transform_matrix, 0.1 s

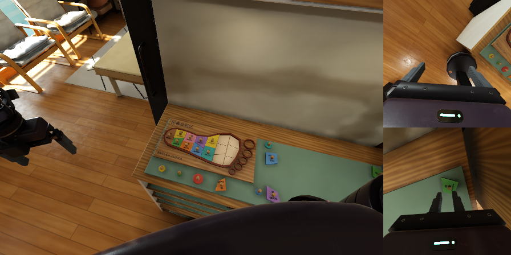R 147 -790 76, 0 0 -100, -74 -68 0, 26. L 435 286 256, 0 0 -100, 0 -100 0, 110. Base. Camera 124 -24 677, 56 -17 -81, -29 -96 0
right matrix: 0.677 -0.736 -0.003 0.147 -0.736 -0.677 0.005 -0.790 -0.005 -0.001 -1.000 0.076; gripper: 0.026
left matrix: 1.000 0.000 -0.001 0.435 0.000 -1.000 0.002 0.286 -0.001 -0.002 -1.000 0.256; gripper: 0.110
base: 0.000 0.000 0.000

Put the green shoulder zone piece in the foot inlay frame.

right matrix: 0.687 -0.727 0.002 0.143 -0.727 -0.687 -0.004 -0.798 0.004 0.001 -1.000 0.073
left matrix: 1.000 0.000 -0.001 0.435 0.000 -1.000 0.001 0.287 -0.001 -0.001 -1.000 0.256
